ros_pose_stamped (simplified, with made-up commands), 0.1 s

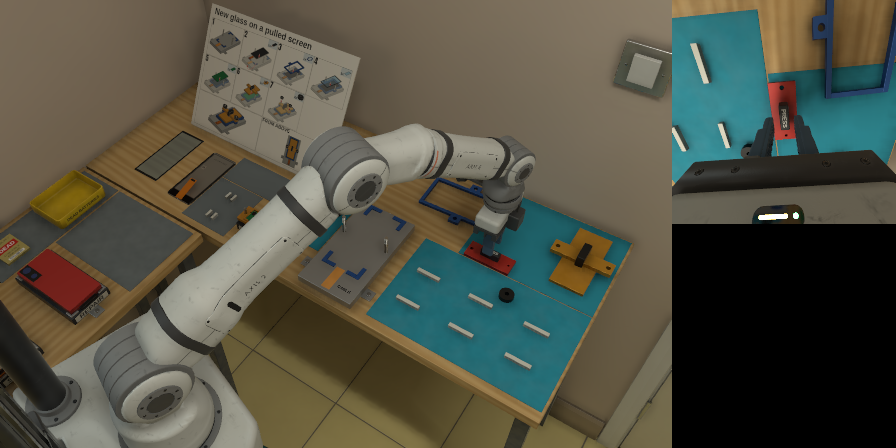R 744 -51 51, 1 0 -100, 95 30 1, 26. Camera 26 -551 1063, 38 55 -75, 80 -61 -4
pose: {position: {x: 0.7437, y: -0.0507, z: 0.0511}, orientation: {x: 0.591, y: 0.807, z: 0.002, w: 0.004}}
gripper: {position: 0.0260}

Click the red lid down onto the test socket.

pose: {position: {x: 0.7449, y: -0.0507, z: 0.0358}, orientation: {x: 0.592, y: 0.806, z: 0.001, w: 0.004}}
